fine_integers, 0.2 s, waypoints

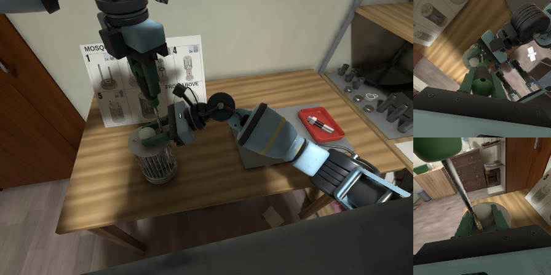R 511 74 946, 2 95 -31, 100 -3 -1, 40. L 507 34 1104, 1 -1 -100, -81 -58 0, 32. Base. Head -12 52. Camera 172 -16 1337, 60 -13 -79, -21 -98 0
51094,7393,94612,-14627,-14111,-10545,4019,50693,3430,110410,27938,-14317,144,3229,0,0,0,-2086,9090

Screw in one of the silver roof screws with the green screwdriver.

51124,7385,94561,-14576,-14178,-10622,125,50718,3334,110255,31422,-1328,231,16,-9,35,6,-1991,9075
